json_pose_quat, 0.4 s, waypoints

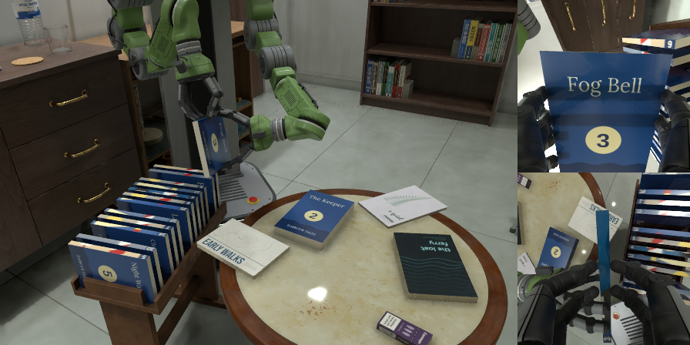R 471 -82 758, 33 8 -94, -42 -88 -22, 15, tips 18 -15 146, 18 16 146, -18 16 146, -18 -14 145. L 445 -44 672, -43 -88 -19, 32 5 -95, 126, tips 19 75 145, 18 -73 146, -18 -73 146, -18 75 145. Base. Camera 1478 -254 1150, -83 26 -49, 31 95 -4
{"right": {"position": [0.471, -0.082, 0.758], "rotation": [0.080, -0.957, 0.233, -0.151], "gripper": 0.015, "thumb": [0.018, -0.015, 0.146], "index": [0.018, 0.016, 0.146], "middle": [-0.018, 0.016, 0.146], "ring": [-0.018, -0.014, 0.145]}, "left": {"position": [0.445, -0.044, 0.672], "rotation": [0.057, -0.274, -0.723, 0.632], "gripper": 0.126, "thumb": [0.019, 0.075, 0.145], "index": [0.018, -0.073, 0.146], "middle": [-0.018, -0.073, 0.146], "ring": [-0.018, 0.075, 0.145]}, "base": [0.000, 0.000, 0.000]}

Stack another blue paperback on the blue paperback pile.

{"right": {"position": [0.462, -0.085, 0.780], "rotation": [0.079, -0.956, 0.238, -0.151], "gripper": 0.016, "thumb": [0.018, -0.017, 0.146], "index": [0.018, 0.016, 0.147], "middle": [-0.018, 0.015, 0.147], "ring": [-0.018, -0.016, 0.147]}, "left": {"position": [0.446, -0.044, 0.672], "rotation": [0.056, -0.275, -0.723, 0.631], "gripper": 0.118, "thumb": [0.019, 0.049, 0.151], "index": [0.018, -0.033, 0.152], "middle": [-0.018, -0.034, 0.152], "ring": [-0.018, 0.034, 0.152]}}
